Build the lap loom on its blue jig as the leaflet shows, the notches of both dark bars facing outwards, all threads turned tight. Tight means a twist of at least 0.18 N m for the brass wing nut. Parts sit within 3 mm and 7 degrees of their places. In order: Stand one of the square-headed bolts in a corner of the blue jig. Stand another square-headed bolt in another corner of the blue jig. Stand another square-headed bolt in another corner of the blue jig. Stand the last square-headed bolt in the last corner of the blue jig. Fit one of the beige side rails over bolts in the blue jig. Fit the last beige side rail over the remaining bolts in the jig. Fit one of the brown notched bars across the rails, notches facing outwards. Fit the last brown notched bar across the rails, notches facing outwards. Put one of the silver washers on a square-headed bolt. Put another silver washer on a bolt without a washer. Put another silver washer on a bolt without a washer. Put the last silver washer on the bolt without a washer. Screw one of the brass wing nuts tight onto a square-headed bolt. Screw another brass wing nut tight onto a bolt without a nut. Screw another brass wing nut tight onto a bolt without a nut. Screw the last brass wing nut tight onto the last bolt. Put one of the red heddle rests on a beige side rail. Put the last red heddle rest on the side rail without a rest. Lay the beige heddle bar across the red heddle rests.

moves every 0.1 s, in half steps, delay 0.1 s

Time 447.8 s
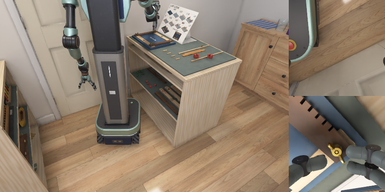C539 R524655723500600500508500600023t500479629i512519631m488520631e513602644 L365750587494600500400494502126t500575645i512426647m488426647e372622548

R500522498500444500500
R500522498500472500500
R498516498502490500500
R498510496
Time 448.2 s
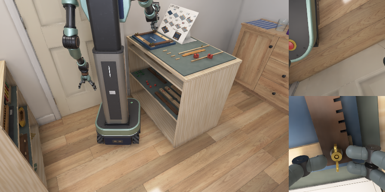C539 R524659723500600500465500593023t500479629i512519631m488520631e513602644 L365750587494600500400494502126t500575645i512426647m488426647e372622548

R500502498
hold
R500498498
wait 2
R500498498
Rt500506500i500495500m500494499
R500498498500502500500
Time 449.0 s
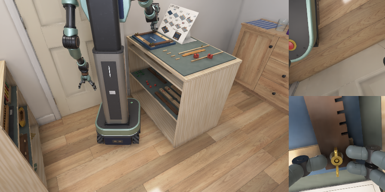C539 R524661722500600500464500593023t500479629i512519631m488520631e513603644 L365750587494600500400494502126t500575645i512426647m488426647e372622548

Ri500495500
R500498498500506500500t500503500i500495500m500495500
R500498498500510500500t500502500i500495500m500495500
R500498498500520500500t500503500i500495500m500495500
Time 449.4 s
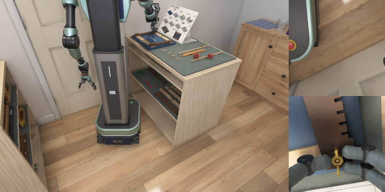C539 R524661722500600500465500594012t500485630i512514631m488514630e513603644 L365750587494600500400494502126t500575645i512426647m488426647e372622548

R500498500500534500500t500498500i500495500m500495500
R500498500500562500500i500495500m500499500
R500498498500588500500i500495500m500501500
R500498498500602500500t500504498i500499499m500498499
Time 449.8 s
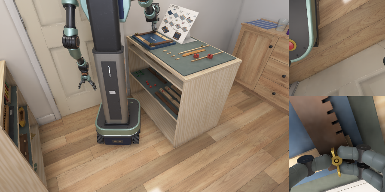C539 R524661723500600500490500600008t500484630i512508631m488510631e513603644 L365750587494600500400494502126t500575645i512426647m488426647e372622548

R502498496500604500500t500507497i500499498m500495498
R502498496500604500500t500507497i500499497m500494497
R502498496500606500500i500498498m500494497
R502498498500604500500t500505498i500497499m500493497
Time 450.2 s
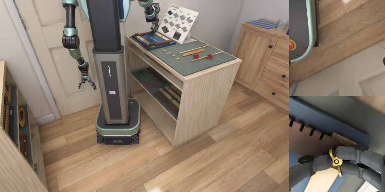C539 R524661722500600500559500581005t500486629i512506630m488511631e513603644 L365750587494600500400494502126t500575645i512426647m488426647e372622548

R502498498500604500500t500505498
R502498498500604500500
R502498496500606498500t500506497i500498499m500493496
R502498496500606498500
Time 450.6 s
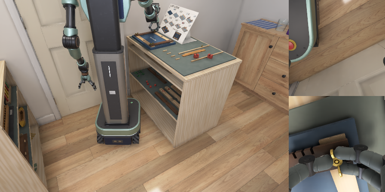C539 R524661723499600500598501521004t500487629i512505629m488510631e513603644 L365750587494600500400494502126t500575645i512426647m488426647e372622548

R500498496500604500500
R500498496502604500500
R500498496500602500500
R500498496500606500500
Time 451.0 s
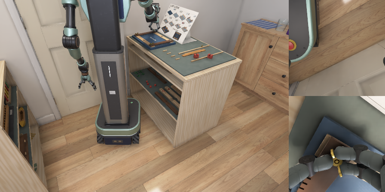C539 R524661722500600500586500450004t500487629i512505629m488510631e513603643 L365750587494600500400494502126t500575645i512426647m488426647e372622548

R498498496500604500500
R498498496500606500500
R498498496500596500500
R500498496500560500500
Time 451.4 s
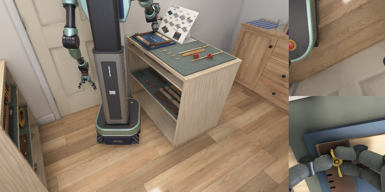C539 R524661722500600500530500404004t500487629i512505629m488510631e513603643 L365750587494600500400494502126t500575645i512426647m488426647e372622548

hold
hold
hold
hold
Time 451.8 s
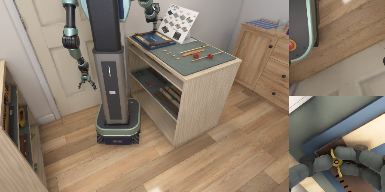C539 R524661722500600500503500400004t500487629i512505629m488510631e513603643 L365750587494600500400494502126t500575645i512426647m488426647e372622548

R498498496500496500500t500503499i500499500m500497499
R498496496500492500500t500499500i500501500m500500501
R498492496500490500500t500498500i500502500m500502500
R500488498500486500500t500497500i500503500m500503500
R500478498500478500500t500497499i500504500m500504499
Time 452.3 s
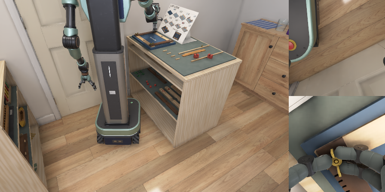C539 R524661722500600500507500400006t500485630i512506630m488511632e513603643 L365750587494600500400494502126t500575645i512426647m488426647e372622548

R500470498500464500500t500493500i500512501m500508500
R500472498502434500500t500496500
R500482498500406500500m500505500
R500492498500390500500i500504500
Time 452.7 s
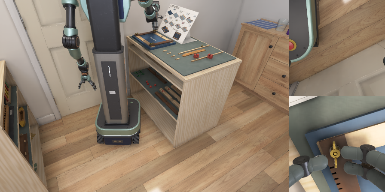C539 R524656722500600500535500406020t500479629i512515630m488517631e513603643 L365750587494600500400494502126t500575645i512426647m488426647e372622548

R500494500500382500500i500502500
R500496500500380500500
R500498500500380500500
R500498498500382500500
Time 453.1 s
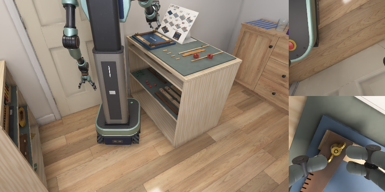C539 R524655722500600500592500460023t500479629i512519630m488519631e514603643 L365750587494600500400494502126t500575645i512426647m488426647e372622548

R500498498500378500500
R500498498500378500500
R500498500500382500500
R498498500500378502500
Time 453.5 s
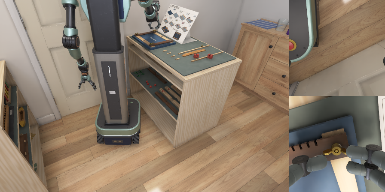C539 R524655722500600500591500541023t500479629i512519630m488519631e513603644 L365750587494600500400494502126t500575645i512426647m488426647e372622548

R498498500500380502500
R500496498500380500500
R500498498502386500500
R498508498500400500500
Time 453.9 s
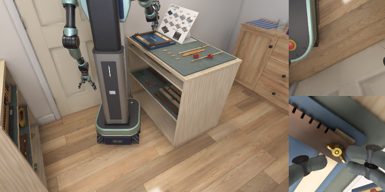C539 R524655722500600500530500595023t500479629i512519630m488519631e514602644 L365750587494600500400494502126t500575645i512426647m488426647e372622548

R500520498500422500500
R500522498500456500500
R500522496500480500500
R498512498
